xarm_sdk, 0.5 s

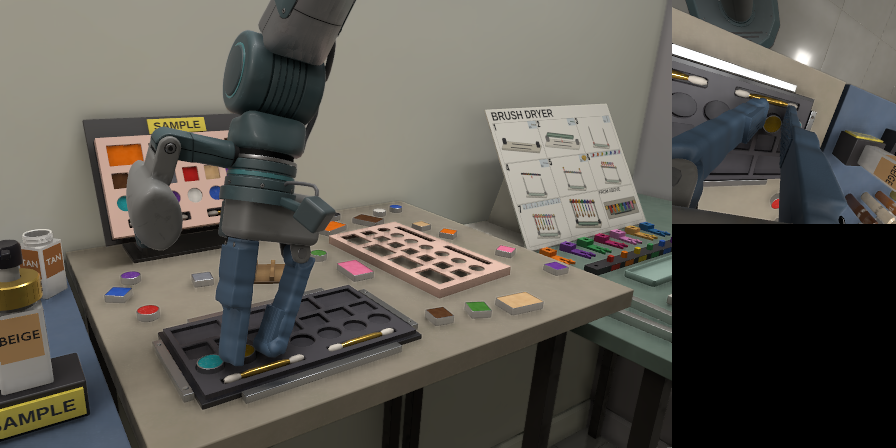R 442 -7 28, -8 32 -94, 40 88 26, 21. Base. Camera 132 315 291, 51 -80 -31, -84 -55 2
arm.set_servo_cartesian([442.1, -7.3, 27.5, 164.5, -11.6, 158.8])
arm.set_gripper_position(196)
base.move(0.0, 0.0, 0.0)

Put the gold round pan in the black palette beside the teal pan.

arm.set_servo_cartesian([442.2, -7.2, 27.8, 164.5, -11.6, 158.8])
arm.set_gripper_position(337)
